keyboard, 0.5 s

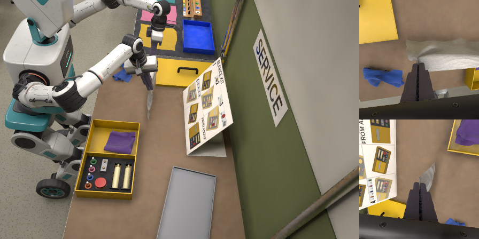R -16 893 910, 29 95 14, -96 29 2, 2. L -22 897 1105, -11 99 -11, 7 -10 -99, 2. Base. Camera 1131, 10 77 63, 99 -13 0

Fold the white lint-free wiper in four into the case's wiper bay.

R> a24 f35 s1 j1 x2 L> a24 f36 j2 x2
